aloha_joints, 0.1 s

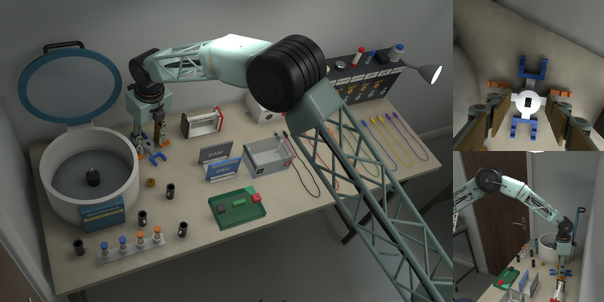R joints -25 57 72 0 50 6, 902 401 891, 0 0 -100, 32 -95 0, 62. Torso joints 156. Base. Camera 95 651 1997, 50 -36 -79, -39 -91 16
[-0.431, 1.002, 1.263, 0.001, 0.880, 0.109, 0.35, 0.156, 0.000, 0.000, 0.000]

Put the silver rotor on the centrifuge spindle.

[-0.431, 1.003, 1.263, 0.000, 0.882, 0.109, 0.18, 0.156, 0.000, 0.000, 0.000]
